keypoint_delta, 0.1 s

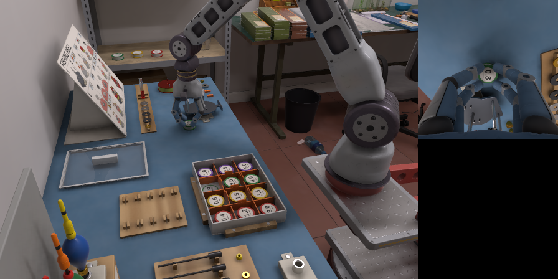R -71 554 980, 0 100 0, -100 0 6, 14, tips 19 -14 147, 18 16 147, -18 15 147, -18 -18 147. Camera 583, 0 54 84, 100 0 0

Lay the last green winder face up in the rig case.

R501476493486499502514499500t499504498i500493498m500492497r500507498
